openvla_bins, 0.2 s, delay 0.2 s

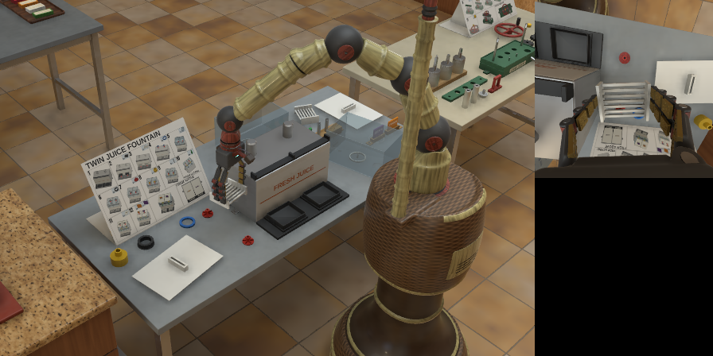R -121 40 2309, -2 80 61, -59 48 -65, 99. Base. Camera 1616, 1 -79 -61

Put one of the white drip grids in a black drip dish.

159 105 121 128 134 133 173 128 128 128
